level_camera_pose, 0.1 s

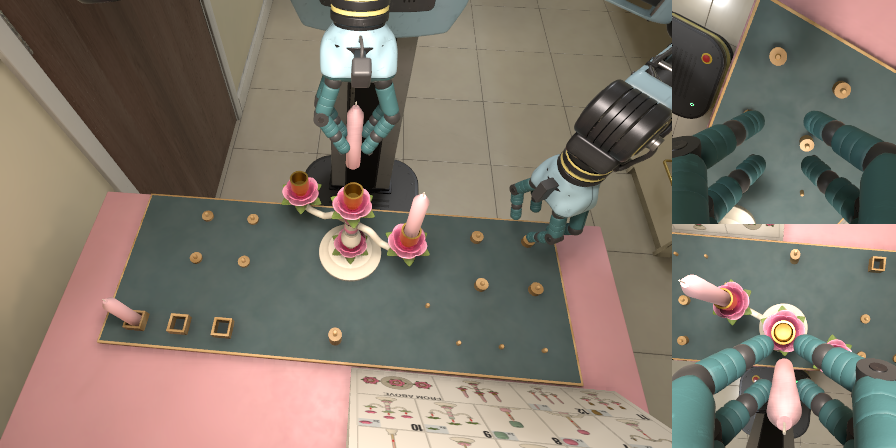R 22 388 342, -1 95 -31, -100 -1 0, 13, tips 18 -15 131, 19 14 131, -19 16 131, -19 -16 131. L 310 553 311, 0 100 0, 36 0 -93, 26, tips 19 21 131, 19 -21 131, -19 -21 131, -19 21 131. Base. Camera 696, -1 87 48, 100 1 0
R505597336499595469400499500013t500500500i500500500m500500500r500500500 L578638328500600500536500407026t500500500i500500500m500500500r500500500 B500500500

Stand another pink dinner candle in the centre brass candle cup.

R505598328499595469400499500013m500489496r500511496
